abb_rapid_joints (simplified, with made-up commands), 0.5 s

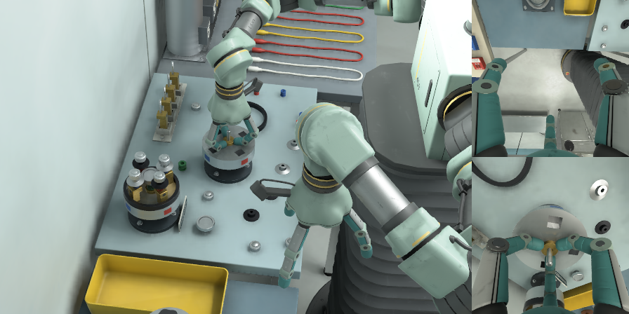R joints 79 24 -88 99 -135 108 110, 486 -79 77, 0 0 -100, -34 94 0, 21, tips 0 -20 132, 16 9 132, -16 9 132. L joints 127 78 -95 118 -129 149 -80, 329 412 329, 0 0 -100, 45 -89 0, 142, tips 0 82 147, 71 -41 147, -71 -41 147. Torso joints 382. Base. Camera 429 1178 1266, 2 -71 -70, -100 -5 2
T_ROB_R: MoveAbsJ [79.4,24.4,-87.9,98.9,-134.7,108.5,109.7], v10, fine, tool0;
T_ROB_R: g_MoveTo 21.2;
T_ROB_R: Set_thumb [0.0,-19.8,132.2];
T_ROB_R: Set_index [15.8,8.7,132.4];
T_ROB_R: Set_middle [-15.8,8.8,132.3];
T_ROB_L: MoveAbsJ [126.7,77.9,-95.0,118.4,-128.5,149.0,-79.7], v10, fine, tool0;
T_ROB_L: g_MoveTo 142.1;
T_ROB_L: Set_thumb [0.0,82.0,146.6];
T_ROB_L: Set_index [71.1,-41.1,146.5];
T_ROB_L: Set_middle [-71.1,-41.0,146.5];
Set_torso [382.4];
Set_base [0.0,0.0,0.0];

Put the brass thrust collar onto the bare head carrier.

T_ROB_R: MoveAbsJ [80.8,24.5,-87.5,99.4,-133.8,109.6,109.4], v20, fine, tool0;
T_ROB_R: g_MoveTo 31.8;
T_ROB_R: Set_thumb [0.0,-25.5,132.6];
T_ROB_R: Set_index [21.8,11.9,132.9];
T_ROB_R: Set_middle [-21.3,12.0,132.8];
